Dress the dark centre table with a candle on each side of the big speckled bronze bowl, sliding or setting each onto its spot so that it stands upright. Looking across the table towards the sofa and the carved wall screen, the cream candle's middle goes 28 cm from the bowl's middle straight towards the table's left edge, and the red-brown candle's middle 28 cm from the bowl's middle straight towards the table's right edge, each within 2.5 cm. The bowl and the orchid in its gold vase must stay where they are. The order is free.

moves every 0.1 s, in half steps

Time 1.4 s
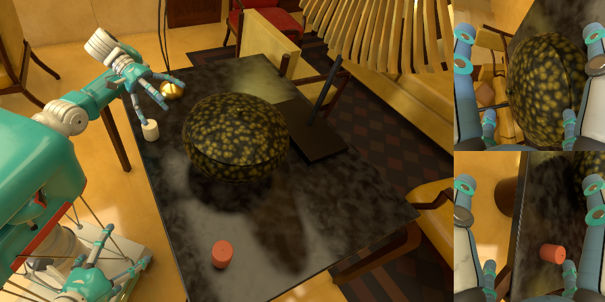C550 R447649288515564575599484494126t500427623i572500623m500572623r428500623e399661210 L462619385576546455436543436126t500573623i573500623m500427623r427500623e419644461

R499498502 L497498501t500499500i499500500m500501500r501500500
L499502494498502503500t500491500i491500500m500509500r509500500
L500508486496506507500t500488500i488500500m500512500r512500500
R498496499 L500518474491510513500t500489500i489500500m500511500r511500500
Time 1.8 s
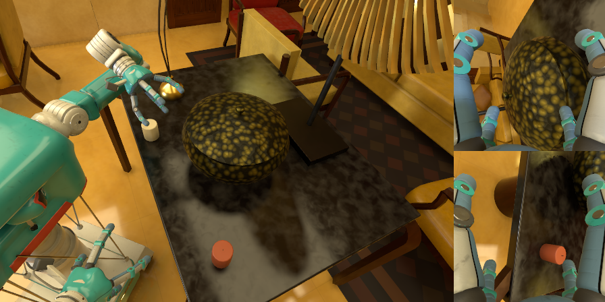C550 R447649288515564575599484494126t500427623i572500623m500572623r428500623e399661210 L463620382573548451433539437113t500563623i563500624m500437624r437500624e419644461

L499528461487514520500t500491500i489500500m500511500r511500500
L499534454485518526500t500494500i496500500m500504500r504500500
L497538453484518528500t500495500i496500500m500504500r504500500
L496540455484518528500t500496500i496500500m500504500r504500500
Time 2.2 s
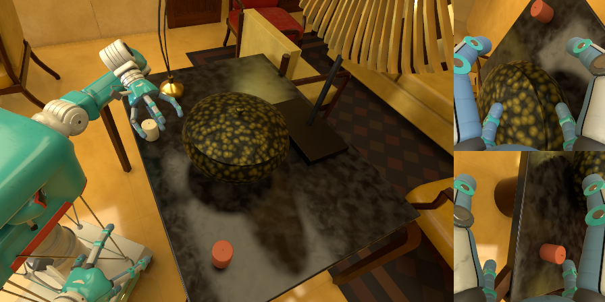C550 R447649288515564575599484494126t500427623i572500623m500572623r428500623e399661210 L462629372556555438420518443099t500555624i557500623m500443623r443500623e420645460

L495540459486518529500t500501500
L494540465488516530500t500500499
L491542470488514533500t500501500i499500500m500501500r501500500
L486544477490512534500t500494500i490500500m500510500r510500500
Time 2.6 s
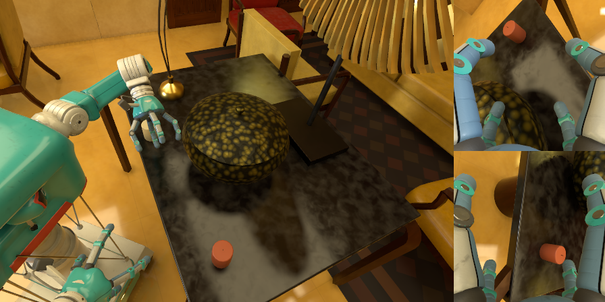C550 R447649288515564575599484494126t500427623i572500623m500572623r428500623e399661210 L461639364535559427412493452095t500555623i554500623m500446623r446500623e422648460

L485544486490508534500t500498500i499500500m500501500r501500500
L481546500494504534500t500493500i491500500m500509500r509500500e490528505
L475548513496502536500t500501500i504500500m500496500r496500500
L469546533499494535500
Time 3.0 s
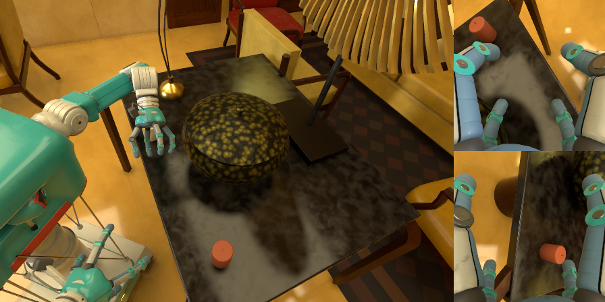C550 R447649288515564575599484494126t500427623i572500623m500572623r428500623e399661210 L456650365517562424416468455086t500551623i549500624m500451624r451500624e420654460

L466546552502488534500
L462542571503480528500
L460536584505474525500
L460532591506472520500
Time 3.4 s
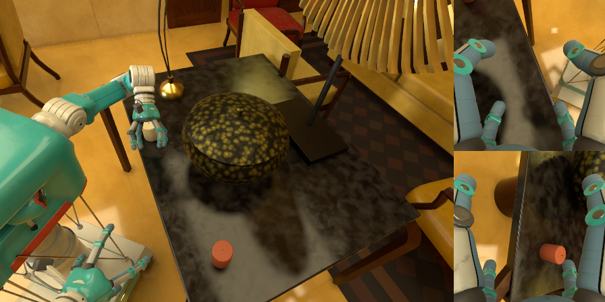C550 R447649288515564575599484494126t500427623i572500623m500572623r428500623e399661210 L448659381515567427433453442092t500553623i553500624m500447624r447500624e407668463

L461526594506470516500
L462522597509466513500
L465520599508466510500
L467518600506466506500e400528493
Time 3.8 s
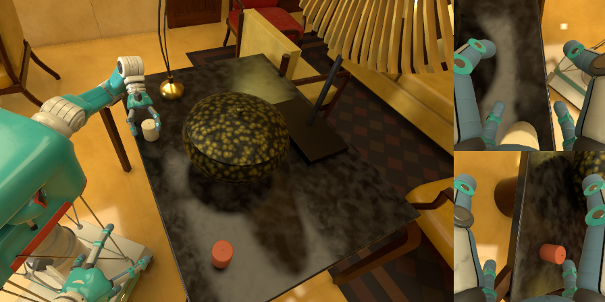C550 R447649288515564575599484494126t500427623i572500623m500572623r428500623e399661210 L440664402526572435453451427092t500553623i553500624m500447624r447500624e387679463

L467516600505464503500e386506493
L467512595505466503500e391496492
L471510589503468502500e399488487
L479508570503474499500e424490485
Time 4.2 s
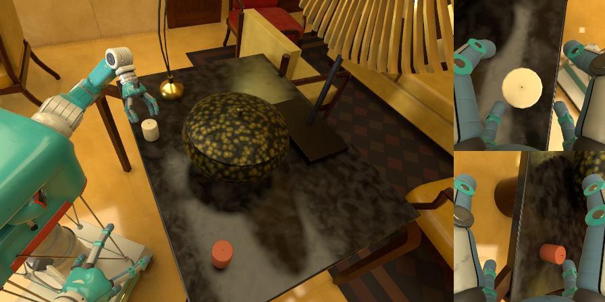C550 R447649288515564575599484494126t500427623i572500623m500572623r428500623e399661210 L434668422540574445474452416092t500553623i553500624m500447624r447500624e363679460

L485504545503484499500
L492500523502492501500
hold
L499498502
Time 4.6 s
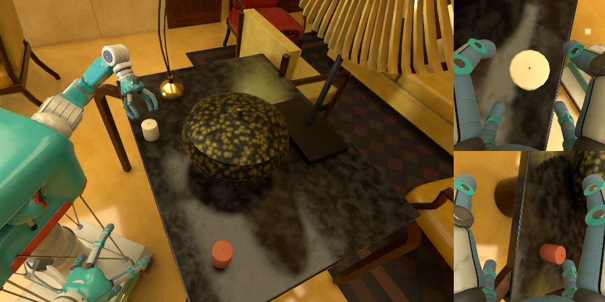C550 R447649288515564575599484494126t500427623i572500623m500572623r428500623e399661210 L432668427542574448479452415092t500553623i553500624m500447624r447500624e358679459

hold
hold
hold
hold
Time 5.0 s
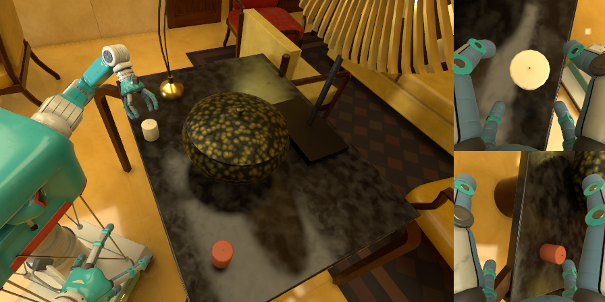C550 R447649288515564575599484494126t500427623i572500623m500572623r428500623e399661210 L432668427542574448479452415092t500553623i553500624m500447624r447500624e358679459

L500496500
hold
L500496500
hold
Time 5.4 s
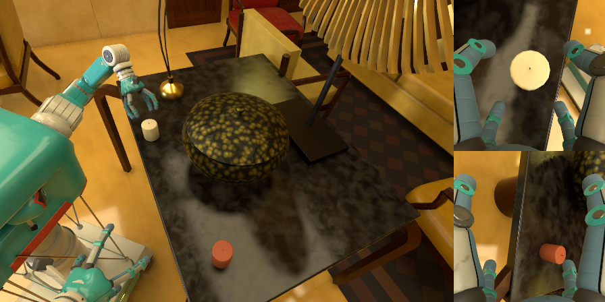C550 R447649288515564575599484494126t500427623i572500623m500572623r428500623e399661210 L433668427542574448478452415092t500553623i553500624m500447624r447500624e358679459

hold
L503510492
L507524485501502498500
L510538480
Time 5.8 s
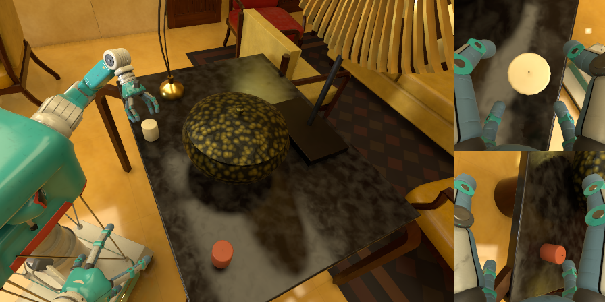C550 R447649288515564575599484494126t500427623i572500623m500572623r428500623e399661210 L434672425542574448478453415092t500553623i553500624m500447624r447500624e358681458

L513550480498502499500
L513550480
L511542483t500494500i497500500m500503500r503500500
L508530488i496500500m500504500r504500500
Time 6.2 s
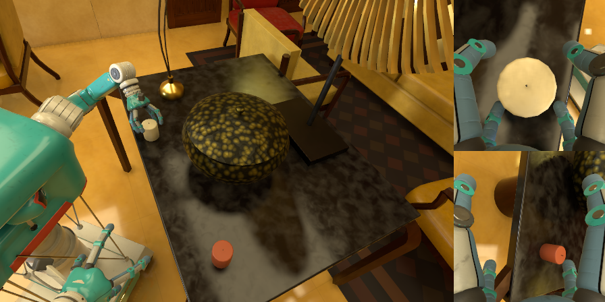C550 R447649288515564575599484494126t500427623i572500623m500572623r428500623e399661210 L437682421542574447477452415089t500550623i552500624m500448624r448500624e357688454

L504518493
Li496500500m500504500r504500500
L500500500i496500500m500504500r504500500
Lt500496500i492500500m500508500r508500500
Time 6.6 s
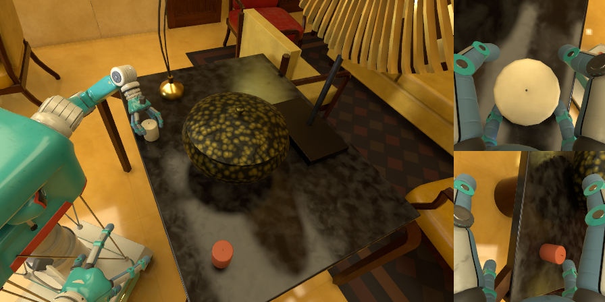C550 R447649288515564575599484494126t500427623i572500623m500572623r428500623e399661210 L437684420542574447477452415081t500547623i547500624m500452624r453500624e357689452

Lt500491500i489500500m500511500r511500500
Lt500489500i488500500m500499500r512500500
Lt500488500i489500500r499500500
Lt500500499i498500499m500505499r504500499
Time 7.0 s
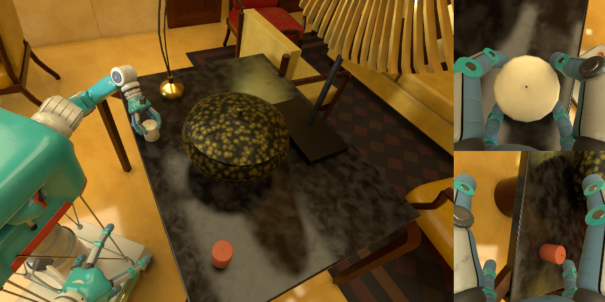C550 R447649288515564575599484494126t500427623i572500623m500572623r428500623e399661210 L437684420542574447477452415069t500535623i537500624m500453624r458500624e357689452

Lt500499499i494500498m500513498r509500498
Lt500496498i488500496m500520497r517500496
Lt500492498i486500496m500520496r518500496
Lm500518497
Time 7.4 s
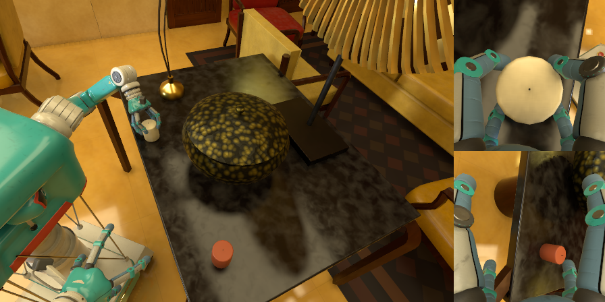C550 R447649288515564575599484494126t500427623i572500623m500572623r428500623e399661210 L437684420542574447477452415063t500534622i534500622m500458623r459500623e357689452

Lt500496499
hold
hold
L499496502
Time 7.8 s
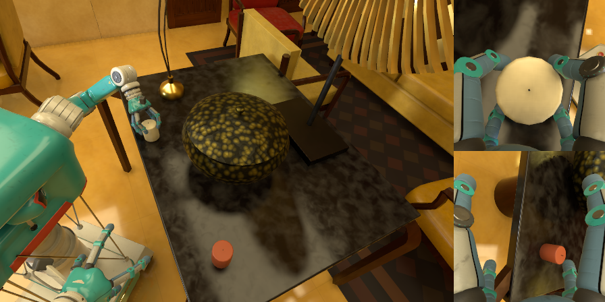C550 R447649288515564575599484494126t500427623i572500623m500572623r428500623e399661210 L437684420542574447477452415063t500534622i534500622m500457623r459500623e357689452

L499488502
L498476499
L498466499
L500462500i491500498
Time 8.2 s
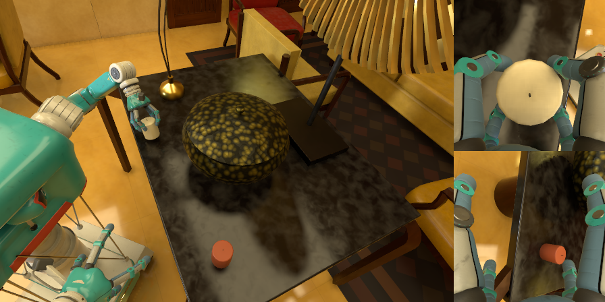C550 R447649288515564575599484494126t500427623i572500623m500572623r428500623e399661210 L437679420542574447477452415060t500533622i532500622m500460623r460500623e359687455

L499474502
hold
hold
hold
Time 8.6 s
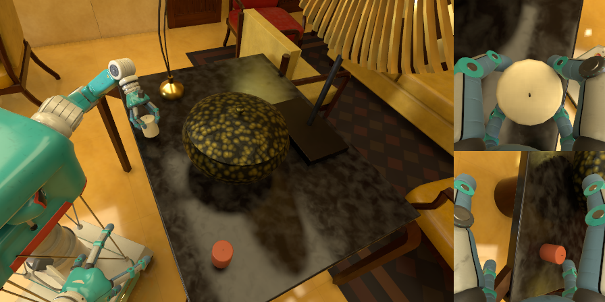C550 R447649288515564575599484494126t500427623i572500623m500572623r428500623e399661210 L437677420542574447477452415060t500533622i532500622m500460623r460500623e360685456

L509490504502494501500
L522484507502488501500
L537478512502478501500
L546474520503470502500
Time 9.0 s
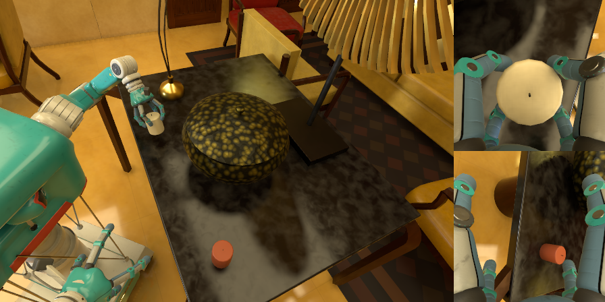C550 R447649288515564575599484494126t500427623i572500623m500572623r428500623e399661210 L443674422547575454488453412060t500533622i532500622m500460623r460500623e363682459

L548474526504466505500
L546480532502466504500
L543488537502464504500
L538492541502464504500
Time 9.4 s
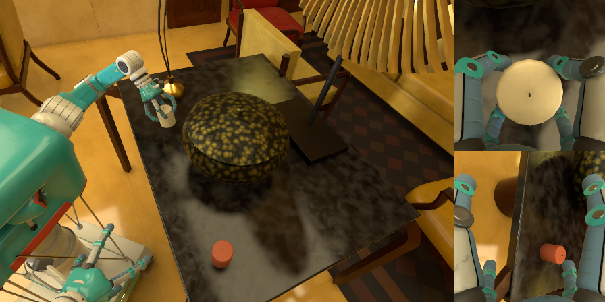C550 R447649288515564575599484494126t500427623i572500623m500572623r428500623e399661210 L454671430555578469513455412060t500533622i532500622m500460623r460500623e369675463

L534494543502466504500
L533496545502466504500
L530496546502464504500
L529496547502464504500
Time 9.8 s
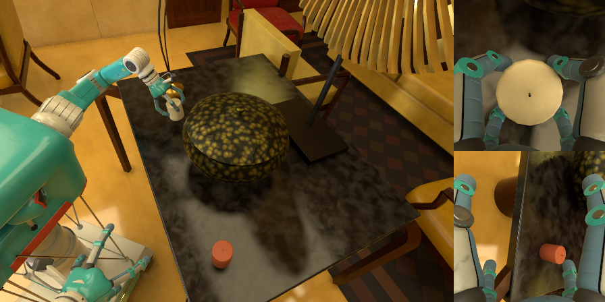C550 R447649288515564575599484494126t500427623i572500623m500572623r428500623e399661210 L461671440558580485538458418060t500533622i532500622m500460623r460500623e373671466

L529496547502466504500m499515497
L532496547501466506500m499515497
L533496545500464504500i491501498m499515497r515501497
L531496544501464503500i491501498m499515497r515501497
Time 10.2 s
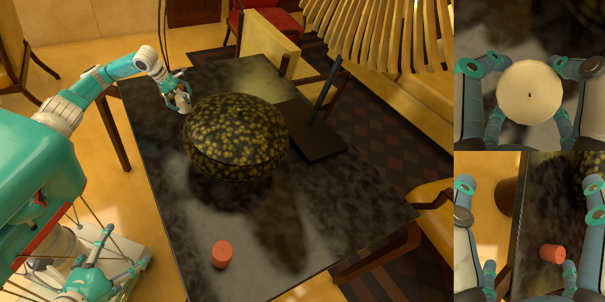C550 R447649288515564575599484494126t500427623i572500623m500572623r428500623e399661210 L468671451557582501559460430060t500533622i532500622m500460623r460500623e377666468

L532496542501464503500i491501498m499515497r515501497
L534496539499464502500i491501498m499515497r515501497
L537496535500466500500i491501498m499515497r515501497
L537496531501466498500i491501498m499515497r515501497
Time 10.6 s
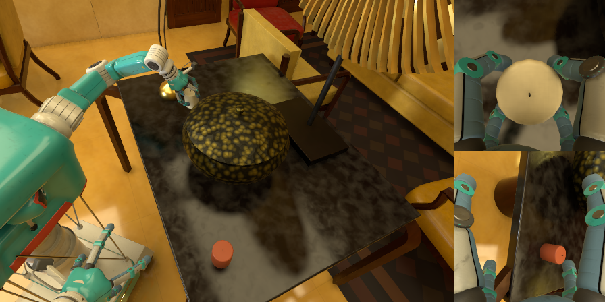C550 R447649288515564575599484494126t500427623i572500623m500572623r428500623e399661210 L476671459554583516576460448060t500533622i533500622m500460623r460500623e384661469

L540496526500464500500i491501498m499515497r515501497
L545500522500464500500i491501498m499515497r515501497
L550516518500466500500i491501498m499515497r515501497
L549532513498468499500i491501498m499515497r515501497
